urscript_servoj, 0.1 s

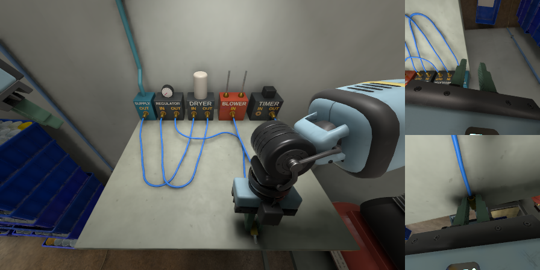R joints 145 33 -112 134 -64 69 92, 290 -117 15, -30 1 -95, -5 -100 0, 14. L joints 152 71 -88 120 -75 96 -146, 441 327 195, 28 -9 -96, 30 95 0, 25. Torso joints 335. Base. Head 0 45. Camera 218 0 377, 70 0 -71, 0 -100 0
servoj([2.5250, 0.5833, -1.9503, 2.3393, -1.1112, 1.2124, 1.6119]) # right
rq_move(221) # right
servoj([2.6537, 1.2458, -1.5446, 2.0990, -1.3156, 1.6800, -2.5522]) # left
rq_move(196) # left
set_torso([0.335])
set_base([0.000, 0.000, 0.0000])
set_head([-0.0001, 0.7930])

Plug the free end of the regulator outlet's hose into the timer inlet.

servoj([2.5563, 0.5828, -1.8924, 2.3276, -1.0421, 1.2809, 1.5287]) # right
rq_move(254) # right
set_base([0.000, 0.000, -0.0001])
